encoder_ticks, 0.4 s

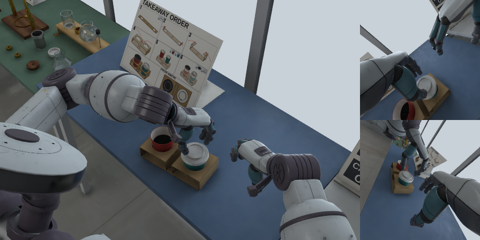R joints 116 77 -69 123 105 -55 -15, 633 -243 148, 9 15 -98, 52 83 18, 94, tips 21 1 153, 30 115 154, 6 115 155. L joints 112 27 -63 126 52 -101 67, 636 -65 143, 3 -2 -100, -96 29 -3, 53, tips 22 -22 153, 30 -94 155, 6 -95 155. Torso joints 269. Base. Camera 9 -501 1067, 54 42 -73, 62 -79 0
3368,2923,1268,3446,3241,1427,1883,94,21,1,153,30,115,154,6,115,155,3328,2354,1327,3480,2641,894,2812,53,22,-22,153,30,-94,155,6,-95,155,269,0,0,2048

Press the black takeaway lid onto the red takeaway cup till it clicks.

3367,2923,1268,3446,3241,1428,1882,94,21,1,153,30,115,154,6,116,155,3319,2461,1372,3498,2687,929,2749,63,22,-16,153,30,-100,155,6,-100,155,269,0,0,2048
